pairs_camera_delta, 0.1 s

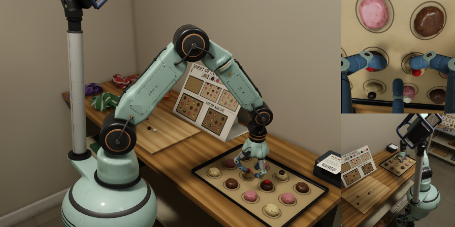R 311 224 1200, 2 89 45, -28 -42 86, 38, tips 0 -27 133, 23 14 132, -23 13 132. Base. Camera 797, -2 -90 -44

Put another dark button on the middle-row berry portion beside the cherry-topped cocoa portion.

position x=-48 y=-12 z=+26 rotation rx=-0.1 ry=+0.1 rz=+0.6 grip=+1 thumb thumb_x=+0 thumb_y=+0 thumb_z=+0 index index_x=+1 index_y=+0 index_z=+0 middle middle_x=-1 middle_y=+1 middle_z=+0 | base forward=+0 left=+0 turn_left=+0.0
